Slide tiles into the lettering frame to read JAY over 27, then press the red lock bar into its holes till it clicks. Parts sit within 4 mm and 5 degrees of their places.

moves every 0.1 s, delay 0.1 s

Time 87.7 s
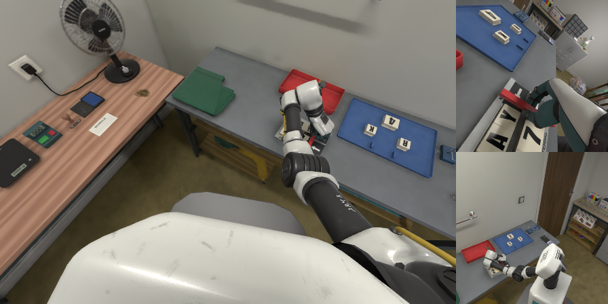C564 R594658348501600500581499442009t516535624i524559625m506559625r490543556l478542551e548605286 E510562

R498501500
R498502500
R498502500
R498501500
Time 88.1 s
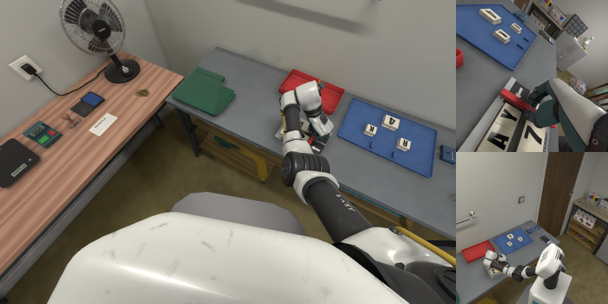C564 R593659348501600500581499441009t516535624i524559625m506559625r490543556l478542551e548605287 E510562

R497500501i498492497m500493497
R496501501
R496502502
R497502501t502515495
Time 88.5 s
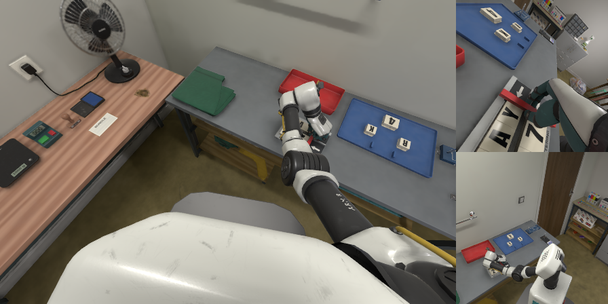C564 R593661349502600500581499441009t516535624i524559626m506560625r490543556l478542551e547604287 E510562

R499500499
R500499498
hold
hold
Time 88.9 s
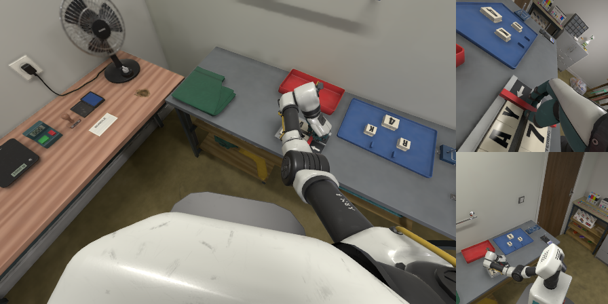C564 R593661349501600500581499442009t516535624i524559625m506559625r490543556l478542551e548604287 E510562

Rt501508497i499495498m500496498
Rt500501500i500500501m500500501
Rt500498500i500502500m500502500
Rt500496500i500504500m500504500
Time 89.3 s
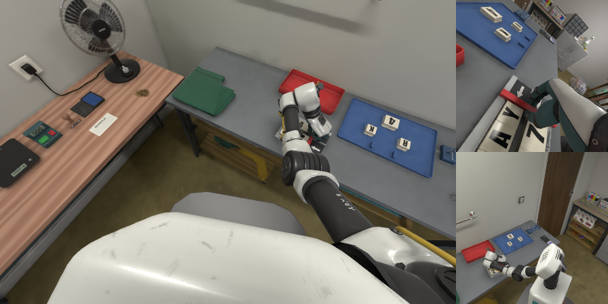C564 R593661349501600500581499442012t515533625i524560626m507561626r490543556l478542551e548604287 E510562

Rt500494499i500507499m500507499r500499502l500499501
Rt500494500m500505500r501497503l501498505
Rt500496500i500503500r500499505l501499504
Rt500499500r500499503l501498504
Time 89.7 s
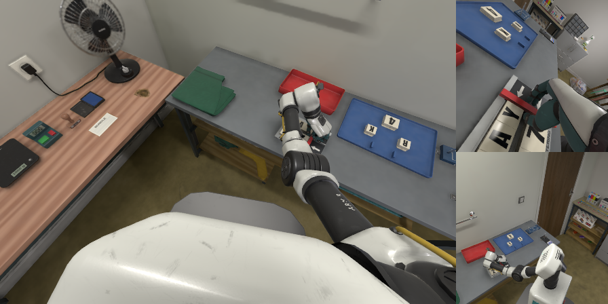C564 R593661349501600500581499442024t515527624i524567625m507566625r490541559l478540554e548604287 E510562

R499493499r500499506l501499504
R499483499r500499505l500500504
R494480501501499502500r500500504
R486487503503499505500
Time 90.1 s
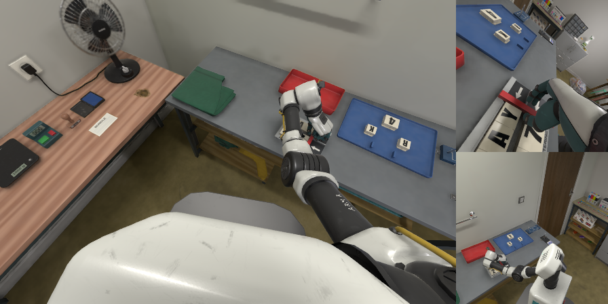C564 R592657349501600501581500442024t515527624i524567625m507567625r490540565l478539559e547605286 E510562

R483498503503499506500r500500501
R489503502
R496507500
R499511499
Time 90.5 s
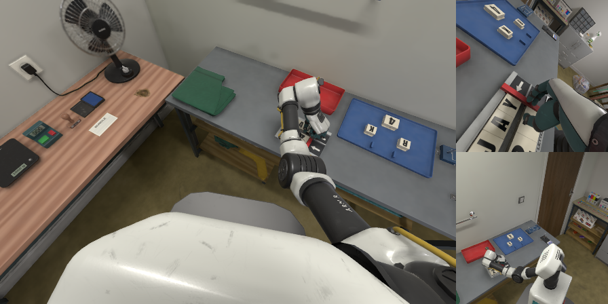C564 R588658350495600504582506443024t515527624i524566625m507566625r490540566l478539559e546605286 E510562

R498515498500500501500
R497520498
R496522498
R495522498i501503502m500503502
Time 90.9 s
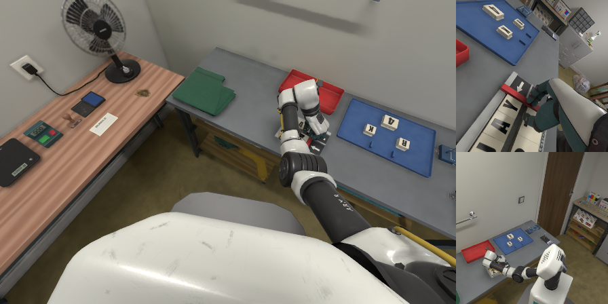C563 R590659351497600505581505442020t515527624i523563623m506563623r490540566l478539559e547605288 E510562

Ri501504503
Ri501506503m500505503
Ri502507503m500506503
R494520499t500493500i502515503m500515503
R495511500t500484500i502527502m500527502
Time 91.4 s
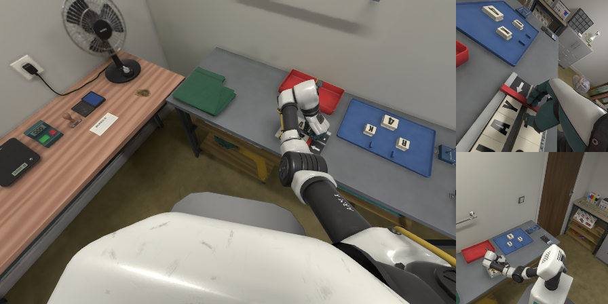C563 R590659351498600504581504442023t515526624i523564624m506564624r490540566l478539559e547605288 E510562

R496500500i502530501m500529502
R500484498i502529500m500526501
R503468497i501523499
R504453497i499497500m500495500
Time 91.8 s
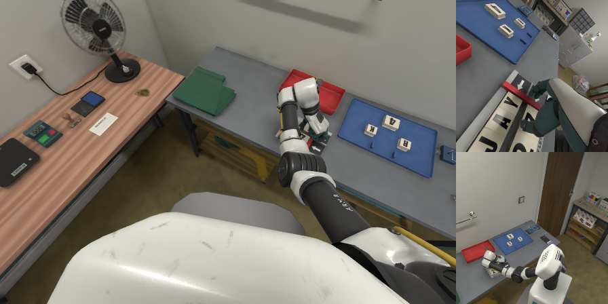C564 R588653350495600503582506443068t515512624i525596625m506595625r490540566l478539559e546605285 E510562

R503450495i499488501m500488500
R503461495i499487501
R502475498500500499500m500495500
R501488500i500497500
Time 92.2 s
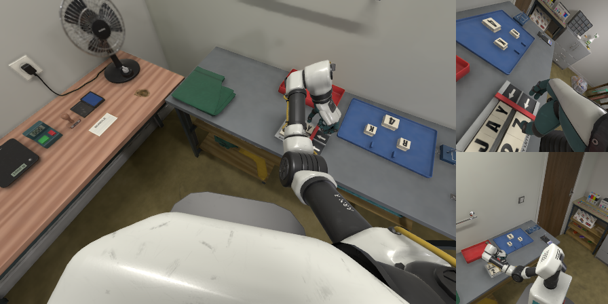C564 R590638349495600504582507443057t515511624i524583626m506583625r490540566l478539559e547604287 E510562

hold
hold
R499499499
hold
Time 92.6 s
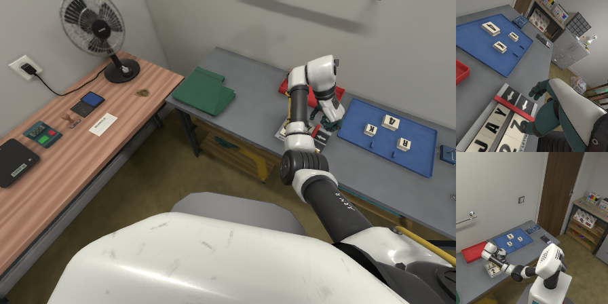C564 R590637349495600504582506443056t515512624i524582626m506583625r490540566l478539559e547604287 E510562

hold
hold
hold
hold
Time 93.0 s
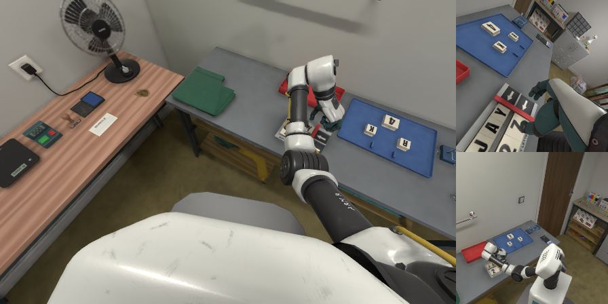C564 R590637349495600504582506443056t515512624i524582626m506583625r490540566l478539559e547604287 E510562

hold
hold
hold
hold
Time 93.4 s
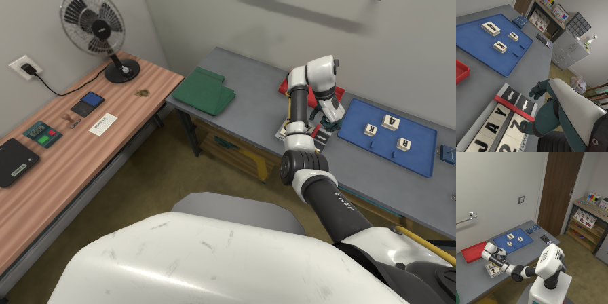C564 R590637349495600504582506443056t515512624i524582626m506583625r490540566l478539559e547604287 E510562

done
